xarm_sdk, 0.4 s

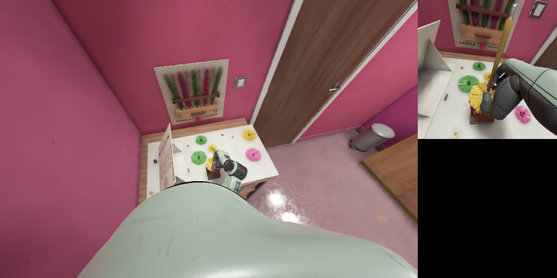R 459 -137 192, 14 40 -90, 94 -34 0, 6, tips 22 39 129, 24 73 130, 8 54 76, -14 52 67. Base. Head -14 55. Camera 100 -18 998, 56 -14 -82, -24 -97 0
arm.set_servo_cartesian([459.0, -137.0, 192.5, -179.9, -25.2, 70.0])
arm.set_gripper_position(42)
arm.move_thumb(22.5, 38.8, 128.6)
arm.move_index(23.9, 73.2, 129.9)
arm.move_middle(8.3, 53.9, 75.8)
arm.move_ring(-13.9, 52.1, 66.9)
base.move(0.0, 0.0, 0.0)
head.move(-14.0, 55.1)

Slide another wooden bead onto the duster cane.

arm.set_servo_cartesian([459.0, -137.2, 184.3, -180.1, -24.8, 70.0])
arm.set_gripper_position(62)
arm.move_thumb(22.4, 36.7, 128.6)
arm.move_index(24.2, 75.2, 129.9)
arm.move_middle(8.3, 54.0, 75.8)
arm.move_ring(-13.8, 52.1, 66.8)
base.move(-0.2, 0.0, 0.0)
head.move(-14.1, 55.0)
